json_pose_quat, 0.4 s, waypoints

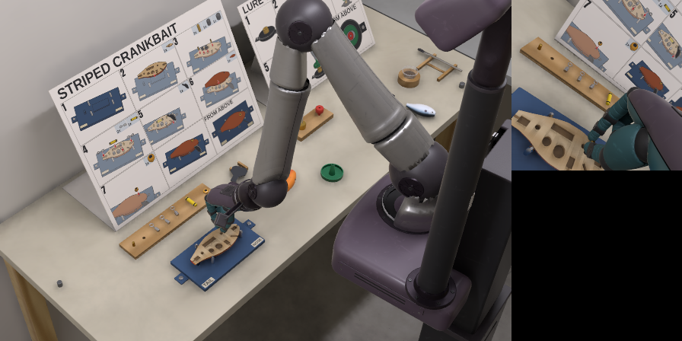R 434 138 59, 5 -1 -100, 99 -13 5, 0, tips 15 38 125, 16 54 126, 7 44 67, -10 42 59, -21 40 54. Base. Camera -303 1023 1408, 41 -57 -71, -80 -59 1
{"arm": {"position": [0.434, 0.138, 0.059], "rotation": [0.021, 0.751, 0.660, 0.018], "gripper": 0.000, "thumb": [0.015, 0.038, 0.125], "index": [0.016, 0.054, 0.126], "middle": [0.007, 0.044, 0.067], "ring": [-0.010, 0.042, 0.059], "little": [-0.021, 0.040, 0.054]}, "base": [0.000, 0.000, 0.000]}

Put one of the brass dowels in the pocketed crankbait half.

{"arm": {"position": [0.435, 0.139, 0.056], "rotation": [0.000, 0.751, 0.660, -0.006], "thumb": [0.016, 0.043, 0.123], "index": [0.017, 0.049, 0.124]}}
